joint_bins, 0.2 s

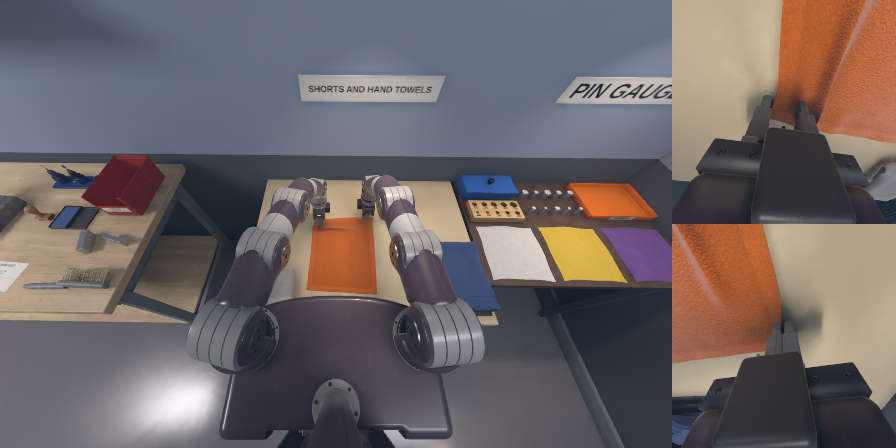R joints -5 94 -5 45 0 45 -85, 597 -139 818, 0 0 -100, 100 0 0, 4. L joints -13 90 3 43 0 46 -77, 578 70 817, -1 0 -100, -100 0 1, 36. Torso joints 827. Base. Head 0 58. Camera 14 0 1688, 53 0 -85, 0 -100 0

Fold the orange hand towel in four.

128 128 128 128 128 128 128 16 128 127 128 129 129 129 127 98 128 128 128 128 128 128
